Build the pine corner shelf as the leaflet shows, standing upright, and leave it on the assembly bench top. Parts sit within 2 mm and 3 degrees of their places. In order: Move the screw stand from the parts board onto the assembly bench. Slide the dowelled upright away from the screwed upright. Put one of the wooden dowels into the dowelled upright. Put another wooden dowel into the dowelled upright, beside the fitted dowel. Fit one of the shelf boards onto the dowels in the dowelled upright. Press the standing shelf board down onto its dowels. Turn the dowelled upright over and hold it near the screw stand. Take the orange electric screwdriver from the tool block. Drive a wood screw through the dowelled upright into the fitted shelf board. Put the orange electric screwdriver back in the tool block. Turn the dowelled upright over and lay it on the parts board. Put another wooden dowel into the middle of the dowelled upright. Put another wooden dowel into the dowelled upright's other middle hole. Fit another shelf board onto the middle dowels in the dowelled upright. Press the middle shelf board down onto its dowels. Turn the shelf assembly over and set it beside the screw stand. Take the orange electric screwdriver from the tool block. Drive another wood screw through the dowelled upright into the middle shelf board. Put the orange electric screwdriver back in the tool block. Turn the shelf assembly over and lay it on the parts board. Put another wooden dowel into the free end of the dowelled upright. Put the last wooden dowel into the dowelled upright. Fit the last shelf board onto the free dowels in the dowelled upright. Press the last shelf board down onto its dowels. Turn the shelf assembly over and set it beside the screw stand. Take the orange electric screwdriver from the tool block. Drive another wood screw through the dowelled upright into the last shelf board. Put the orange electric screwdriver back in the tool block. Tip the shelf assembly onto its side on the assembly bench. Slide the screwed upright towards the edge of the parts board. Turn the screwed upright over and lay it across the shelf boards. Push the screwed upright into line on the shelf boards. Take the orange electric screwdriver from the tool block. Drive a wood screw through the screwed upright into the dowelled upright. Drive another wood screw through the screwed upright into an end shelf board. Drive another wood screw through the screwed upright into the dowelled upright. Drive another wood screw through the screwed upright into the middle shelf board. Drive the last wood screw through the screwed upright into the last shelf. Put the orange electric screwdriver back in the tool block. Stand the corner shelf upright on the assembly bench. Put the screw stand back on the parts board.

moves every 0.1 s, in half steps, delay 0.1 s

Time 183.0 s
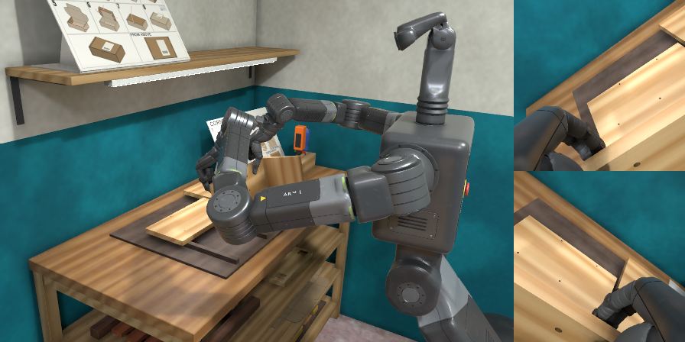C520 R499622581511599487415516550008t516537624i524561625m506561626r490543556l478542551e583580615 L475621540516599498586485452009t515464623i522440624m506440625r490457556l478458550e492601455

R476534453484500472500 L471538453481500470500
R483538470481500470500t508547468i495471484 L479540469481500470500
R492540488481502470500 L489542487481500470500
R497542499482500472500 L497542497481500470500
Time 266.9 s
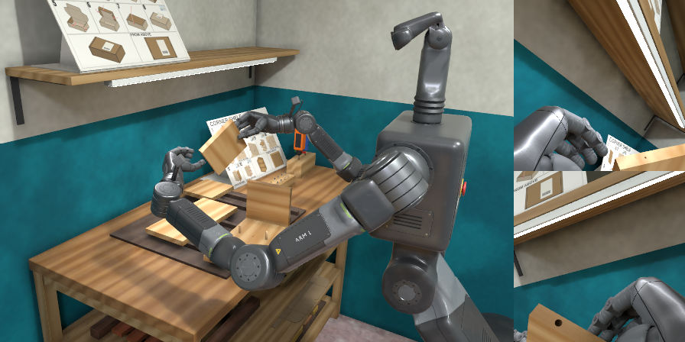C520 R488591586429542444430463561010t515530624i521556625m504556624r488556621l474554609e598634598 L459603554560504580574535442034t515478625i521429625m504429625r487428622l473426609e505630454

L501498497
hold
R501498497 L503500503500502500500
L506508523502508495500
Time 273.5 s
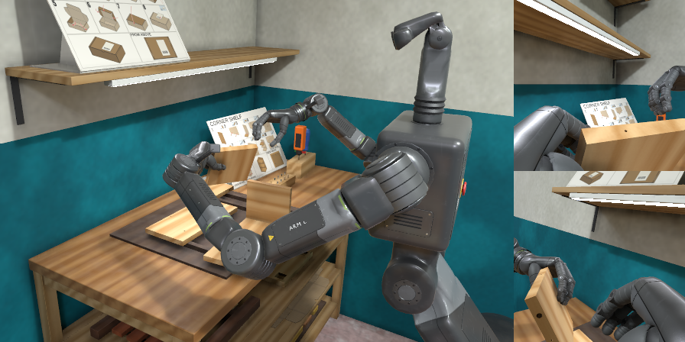C520 R511598590463577448411455496035t515521624i521572625m504572625r488572622l473574609e612618614 L477608560554558561530555422011t516468624i521442625m504442625r488443622l472445609e500622453

R523526480528474495500 L530500490491506535500
R523526480530474494500 L530500490491504535500
R523526480528474495500 L531502492491504535500
R523526480528474495500 L532502489491506535500
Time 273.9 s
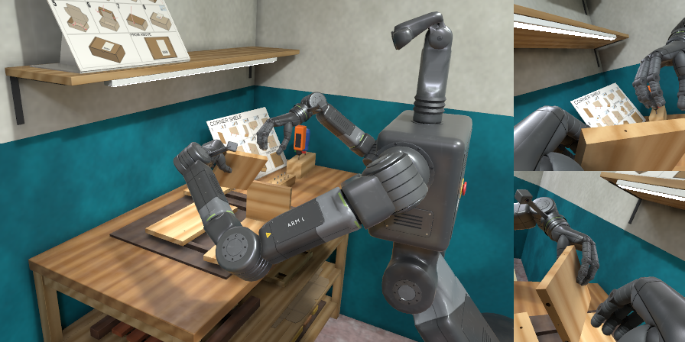C520 R516604587475588460412462471035t515521624i521572625m504572625r488572622l473574609e612616615 L483609558539574555513555417011t516468624i521442625m504442625r488443622l472445609e498619449

R523526480528474495500 L533502491491506535500
R523526480530474494500 L531502492491504535500
R523526480528476495500 L531504492491504535500
R523524481525476493500 L531504492489506536500
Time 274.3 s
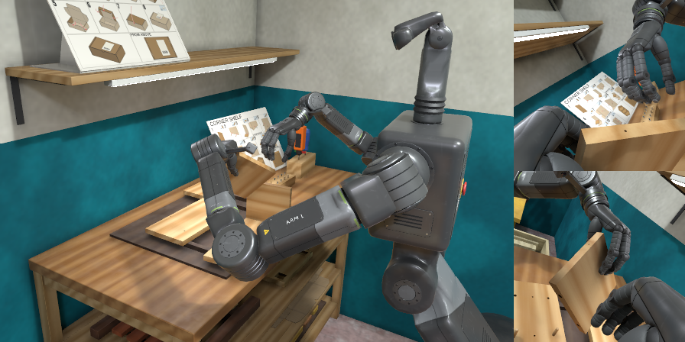C520 R521611584485596475419474448035t515521624i521572625m504572625r488572622l473574609e610614616 L489611557520585548497550413011t516468624i521442625m504442625r488443622l472445609e496617446

R521522482523478494500 L533506493489506536500
R518516485520482497500 L532506493491504535500
R515512488514488497500 L532508493491504535500
R509504495508494497500 L532508493491506535500
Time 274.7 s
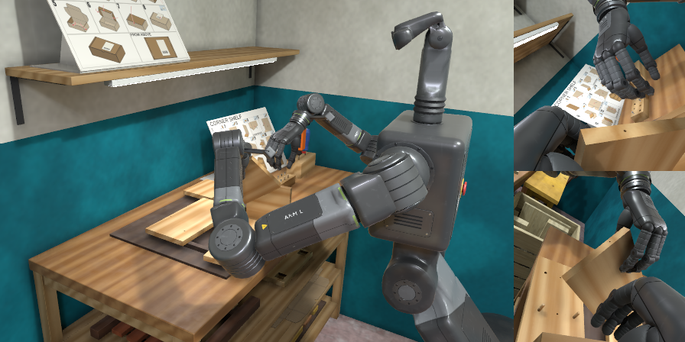C520 R526616581491599490428487432035t515521624i521572625m504572625r488572622l473574609e609613616 L494613555498591541482540410011t516468624i521442625m504442625r488443622l472445609e494614445

R503500497 L532512493491506535500
L532514493489506536500
L530514494489504536500
L530516494491504537500
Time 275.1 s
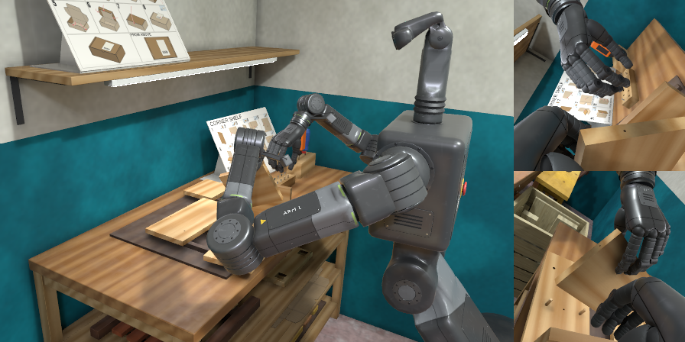C520 R527617581493599493430490430035t515521624i521572625m504572625r488572622l473574609e609612617 L500616554476591535469527409011t516468624i521442625m504442625r488443622l472445609e493612446

L528518495491506535500t500481494
L524520496491506535500
L520522495491504535500
L516522497490504533500
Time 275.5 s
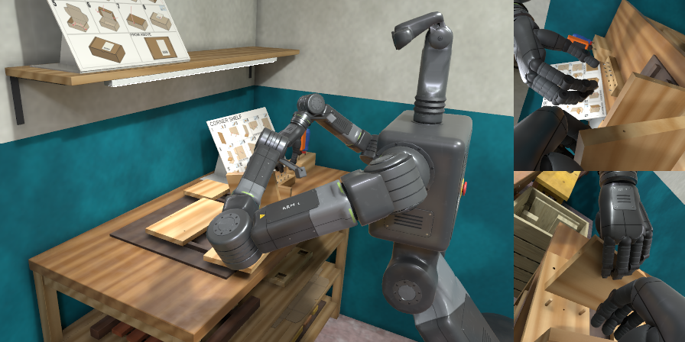C520 R527617581493599493429490430035t515521624i521572625m504572625r488572622l473574609e609612617 L504620553454584530461512409011t516468624i521442625m504442625r488443622l472445609e493611449

L511524496491504529500
L508532497496502518500
R501498497 L505538496
L501524497
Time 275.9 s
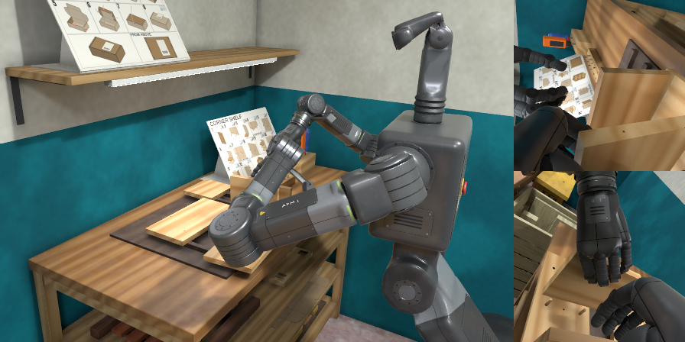C520 R527617581493599493429490430035t515521624i521572625m504572625r488572622l473574609e609612616 L506626553439575527458498409011t516468624i521442625m504442625r488443622l472445609e494612452

hold
hold
hold
hold
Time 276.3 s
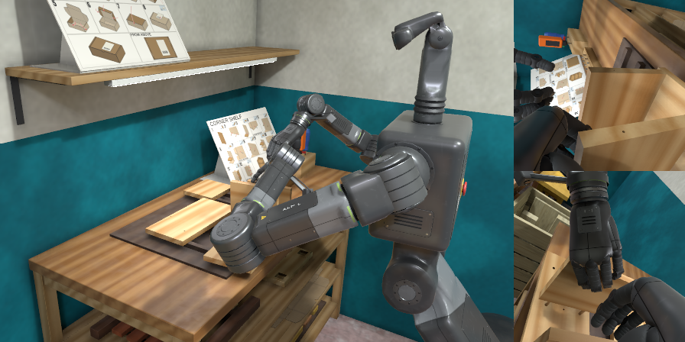C520 R527617581493599493429490430035t515521624i521572625m504572625r488572622l473574609e609612616 L506630553439574527458498409011t516468624i521442625m504442625r488443622l472445609e495614451

hold
R502496493
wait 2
Lt499481493
hold
L502498495498502501500
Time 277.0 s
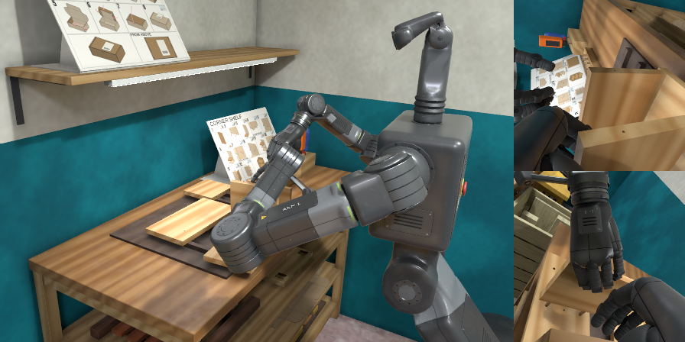C520 R527617580493599493429490430035t515521624i521572625m504572625r488572622l473574609e609612616 L506630553439575527458498409011t516468624i521442625m504442625r488443622l472445609e495614451

L502502495497506503500
L502506495496508506500
hold
hold
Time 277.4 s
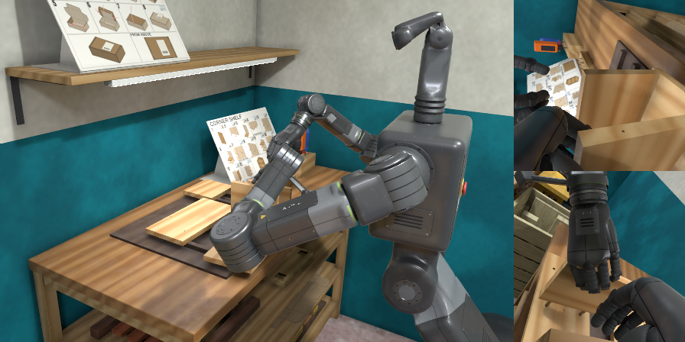C520 R527617580493599493429490430035t515521624i521572625m504572625r488572622l473574609e609612616 L506631553438574527455495411011t516467624i521442625m504442625r488443622l472445609e494613451

L501498496498500501500
hold
hold
L502504499503500501500
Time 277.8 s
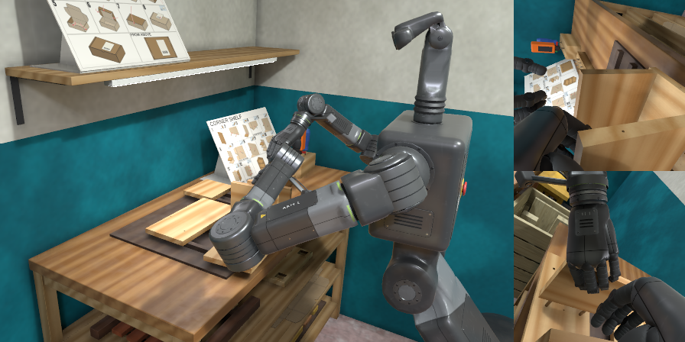C520 R527617580493599493429490430035t515521624i521572625m504572625r488572622l473574609e609612616 L506631553438574527455494411011t516467624i521442625m504442625r488443622l472445609e494613451

L502512499
L501518497502502499500
L499514496
L501508496
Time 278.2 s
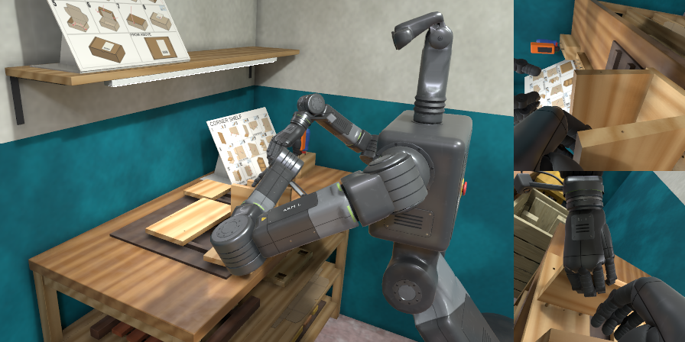C520 R527617580493599493429490430035t515521624i521572625m504572625r488572622l473574609e609612616 L506633553438573528454495411011t516468624i521442625m504442625r488443622l472445609e495614450

hold
L501506497
hold
L499498498500500500500
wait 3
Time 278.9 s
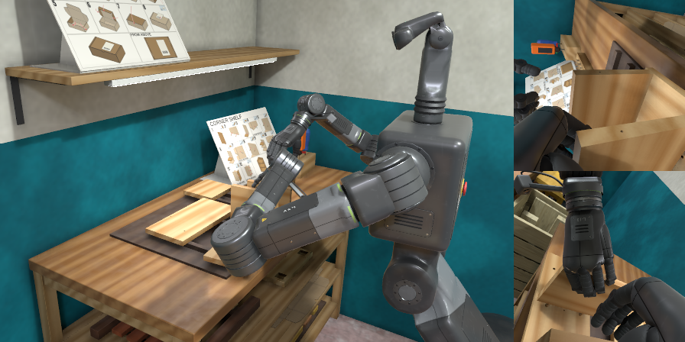C520 R527617580493599493429490430035t515521624i521572625m504572625r488572622l473574609e609612616 L506634553438573528454495411011t515468624i521442625m504442625r488443622l472445609e495615449

L499502498t500484495i499509497m500504498
L499504498499500498500t500493498i500504499m500502499r500501500
Lt500501500i500499500m500499500r500499500
L499504498t500501500l500499500
R499498498 Lt500501500i500498500m500498500r500498500l500497500
L499500498499500498500t500501500i500498500m500497500r500497500l500497500
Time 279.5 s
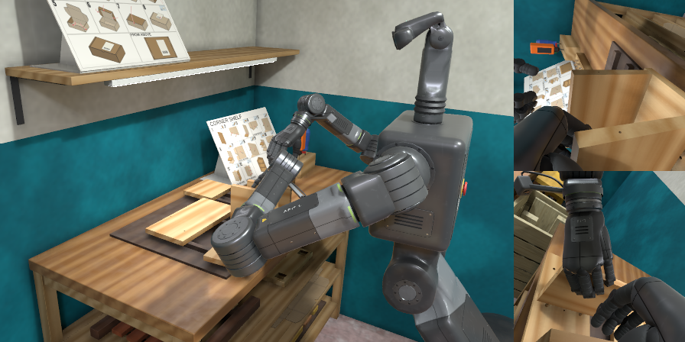C520 R527617580493599493429490430035t515521624i521572625m504572625r488572622l473574609e609612616 L506635553438574528454495411015t515470624i521440625m504441625r488442622l472444609e495615449

L496498499497498492500t500504500i500495500m500495500r500494500l500494500
L490496501493498486500t500510500i500490500m500489500r500489500l500486501
L487496505490498478500t500508500i500490500m500490500r500488500
L483496506489498474500t500505500l500489500
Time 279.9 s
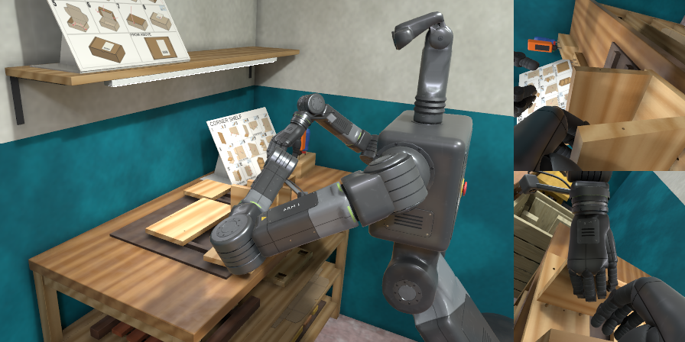C520 R527617580493599493429490430035t515521624i521572625m504572625r488572622l473574609e608612616 L505635553444579525454495411028t515476625i521433625m504433625r488433622l472434609e495614450

L479498507490498470500t500501500
L479498507487496468500l500497500
L479502507486496467500
R500498494500498500500 L479508507486498467500
